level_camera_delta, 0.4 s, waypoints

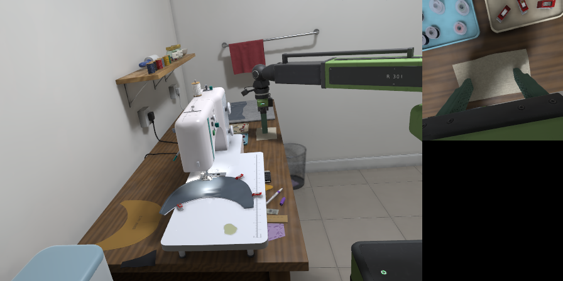R 182 481 1342, -1 100 0, 14 0 99, 81. Camera 1253, -5 35 93, 99 15 0

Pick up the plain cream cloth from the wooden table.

R500520500500500500500
